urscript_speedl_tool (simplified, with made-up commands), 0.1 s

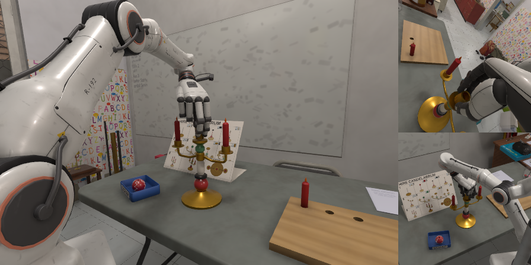R -1 112 722, 1 100 -1, 26 -1 -96, 24, tips 21 41 177, 34 86 179, 8 88 178, -14 61 80, -31 60 72. Base. Camera 378, 0 16 99, 100 3 0

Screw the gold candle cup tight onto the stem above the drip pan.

speedl(in_tool([0.000, 0.000, 0.000, 0.00, -0.04, -1.03]), a=5)
rq_move(200)
set_thumb([-0.001, -0.020, -0.005])
set_index([-0.005, 0.037, -0.005])
set_middle([0.000, 0.025, -0.005])
set_ring([0.001, -0.007, 0.011])
set_little([-0.006, 0.002, 0.009])
set_base([0.000, 0.000, 0.00])
